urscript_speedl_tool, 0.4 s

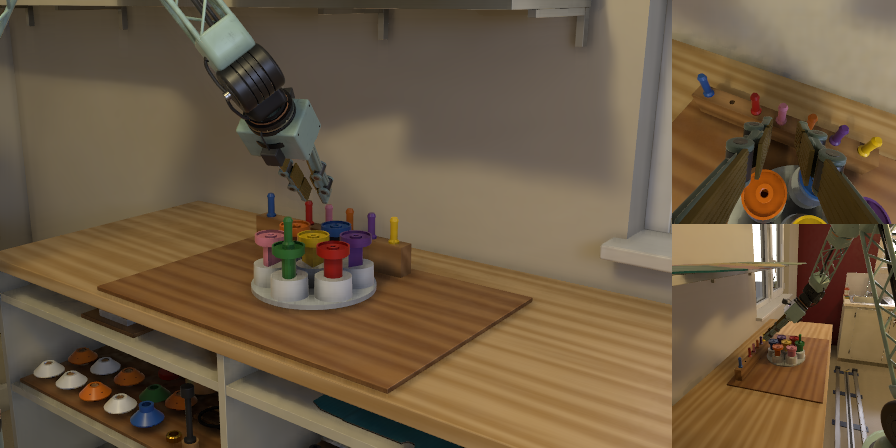R -45 369 1567, 28 71 65, 92 1 -40, 32. Base. Camera 1423, 0 27 96, 100 0 0

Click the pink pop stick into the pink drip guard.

speedl(in_tool([0.011, -0.011, 0.118, -0.01, 0.03, -0.01]), a=5)
rq_move(209)
set_base([0.000, 0.000, 0.000])
